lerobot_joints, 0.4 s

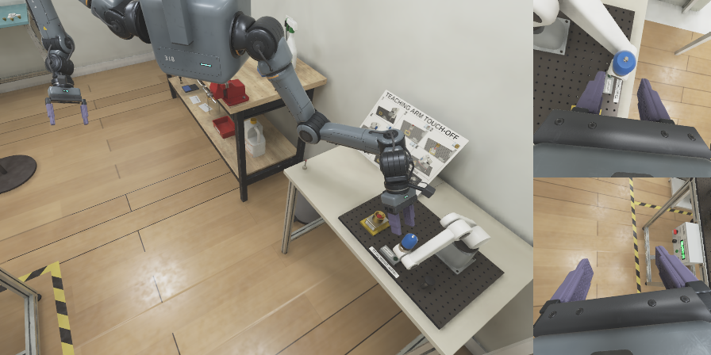R joints -9 128 -73 133 38 9 -142, 276 -445 1090, 61 34 -72, 76 -51 40, 94. L joints -1 29 68 85 -64 -66 -130, 303 784 1017, 36 41 -84, 76 -65 0, 50. Torso joints 557. Base. Camera 888 516 1752, -65 -19 -74, -30 95 2
{"right_j1.pos": -9.2, "right_j2.pos": 128.5, "right_j3.pos": -73.1, "right_j4.pos": 133.5, "right_j5.pos": 37.6, "right_j6.pos": 8.6, "right_j7.pos": -142.1, "right_grip.pos": 100, "left_j1.pos": -0.9, "left_j2.pos": 29.3, "left_j3.pos": 68.3, "left_j4.pos": 84.7, "left_j5.pos": -63.8, "left_j6.pos": -66.4, "left_j7.pos": -130.3, "left_grip.pos": 53, "t1.pos": 556.6, "forward.pos": 0.0, "left.pos": 0.0, "turn_left.pos": 0.0}

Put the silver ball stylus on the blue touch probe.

{"right_j1.pos": -9.2, "right_j2.pos": 128.6, "right_j3.pos": -73.2, "right_j4.pos": 133.4, "right_j5.pos": 37.7, "right_j6.pos": 8.7, "right_j7.pos": -142.0, "right_grip.pos": 100, "left_j1.pos": -0.9, "left_j2.pos": 29.1, "left_j3.pos": 68.4, "left_j4.pos": 84.9, "left_j5.pos": -63.9, "left_j6.pos": -66.4, "left_j7.pos": -130.2, "left_grip.pos": 53, "t1.pos": 556.6, "forward.pos": -31.4, "left.pos": -35.7, "turn_left.pos": 0.0}
